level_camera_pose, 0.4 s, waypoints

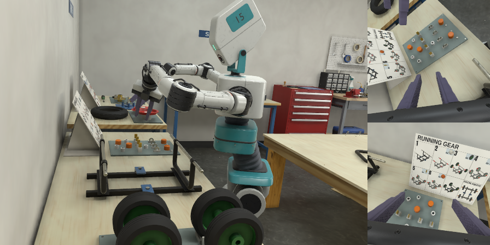R -237 293 1718, -64 71 -30, -43 0 90, 128. L -168 305 1445, -20 86 47, 95 28 -11, 40. Base. Camera 533, 2 22 98, 100 -8 0
R441573680436571470457500590128 L458576611480586547595528489040 B500500500

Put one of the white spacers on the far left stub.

R441573680435570469457500590128 L450585622465581548566557452031
